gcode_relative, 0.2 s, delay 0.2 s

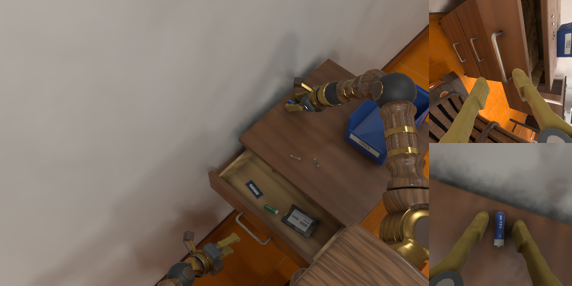R 570 -531 129, 64 5 -76, 8 -100 0, 38. L 389 -43 90, 0 -83 -56, 0 -56 83, 38. Camera 36 233 1403, 41 -31 -85, -70 -71 -7

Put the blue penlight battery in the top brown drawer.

T1 G91 G1 X0.1 Y0.0 Z0.0 A0.1 B0.1 C0.2 S0.0
